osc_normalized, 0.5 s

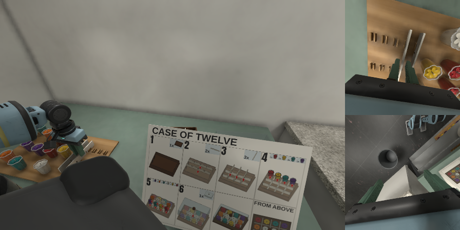R 330 -303 190, 0 1 -100, 0 100 1, 110. L 190 628 47, 0 -1 -100, -50 87 -1, 17. Base. Head 42 35. Camera 157 59 526, 61 55 -57, 67 -74 0

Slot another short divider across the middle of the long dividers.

[0.000, 0.000, 0.000, 0.000, 0.000, 0.000, -1.00, 0.000, -0.001, -0.047, 0.000, 0.000, 0.000, 0.70, 0.000, 0.000, 0.000, 0.000, 0.000]
